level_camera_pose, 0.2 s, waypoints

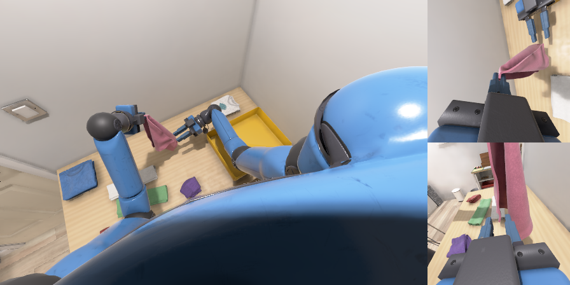R -183 725 395, -83 27 -48, -50 0 86, 28. L -287 527 381, -1 73 68, 0 68 -73, 3. Base. Camera 931, 0 89 45, 100 0 0
R454681349417527452450500586028 L428632345499573568500568427003 B500500500

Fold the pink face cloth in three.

R452682347417527452450500587028 L428632345499573568501568427005
